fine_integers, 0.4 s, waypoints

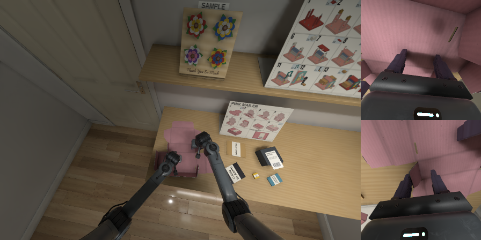R 443 -116 67, 0 6 -100, 3 100 6, 50. L 375 41 17, 17 -1 -99, 3 100 0, 70. Base. Head 0 63. Camera 223 0 945, 45 0 -89, 0 -100 0
44258,-11570,6713,487,31384,1004,5006,37542,4145,1677,515,29681,-46,6991,0,0,0,11,11008

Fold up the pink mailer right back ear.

44393,-6745,6544,477,31385,1082,4995,37417,4271,485,443,29609,-42,6986,-1,-4,0,7,11008
